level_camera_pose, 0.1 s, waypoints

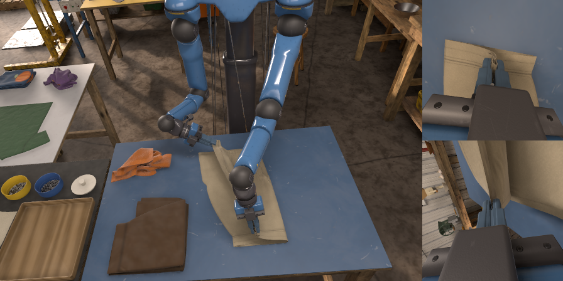R -75 996 965, 86 50 -11, -50 86 -2, 3. L 70 1014 551, 18 94 -30, -98 18 -4, 8. Base. Camera 1911, -6 71 70, 100 8 0
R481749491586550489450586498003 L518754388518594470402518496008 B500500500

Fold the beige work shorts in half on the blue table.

R478755492585552489448585498000 L516757388519593469402518496005
